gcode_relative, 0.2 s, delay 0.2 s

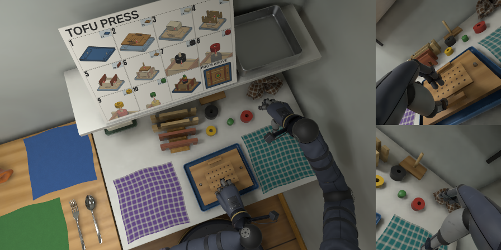R 551 -311 175, 0 0 -100, 100 0 0, 96, tips 15 -12 123, 21 106 124, 4 106 125, -13 107 122, -28 104 102. L 371 -92 79, 29 1 -96, -95 -4 -29, 26, tips 15 -26 124, 23 -67 125, 6 -67 125, -10 -40 63, -21 -39 58. Base. Camera 341 84 1180, 28 -11 -96, -33 -94 1

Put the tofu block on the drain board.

T2 G91 G1 X3.4 Y2.9 Z6.0 A0.1 B0.5 C-0.6 S26.0
T2 M100 (ring) 0.0 0.0 1.2
